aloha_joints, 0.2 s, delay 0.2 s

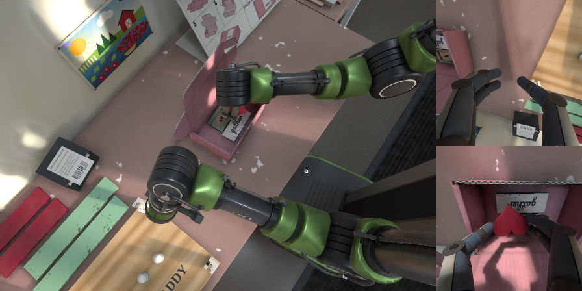R joints -34 14 84 -38 -113 -66, 506 -25 80, 7 1 -100, -3 100 1, 51, tips 0 -34 145, 12 33 147, -12 37 147. L joints 7 3 109 -26 -97 -105, 519 293 139, 12 -22 -97, 9 97 -21, 26, tips 0 22 146, 12 -21 146, -12 -21 147. Torso joints 693. Base. Camera 358 321 826, 18 -27 -95, -89 -46 -3
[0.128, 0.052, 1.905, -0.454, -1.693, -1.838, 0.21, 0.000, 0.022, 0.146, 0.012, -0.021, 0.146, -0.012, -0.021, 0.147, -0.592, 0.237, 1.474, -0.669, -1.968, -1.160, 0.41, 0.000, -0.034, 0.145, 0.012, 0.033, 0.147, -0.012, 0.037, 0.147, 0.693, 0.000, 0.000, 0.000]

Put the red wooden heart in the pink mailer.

[0.127, 0.051, 1.907, -0.455, -1.694, -1.837, 0.21, 0.000, 0.022, 0.145, 0.012, -0.021, 0.146, -0.012, -0.021, 0.147, -0.654, 0.324, 1.224, -0.574, -1.957, -0.935, 0.29, 0.000, -0.019, 0.141, 0.012, 0.021, 0.145, -0.012, 0.023, 0.145, 0.693, 0.000, 0.000, 0.000]
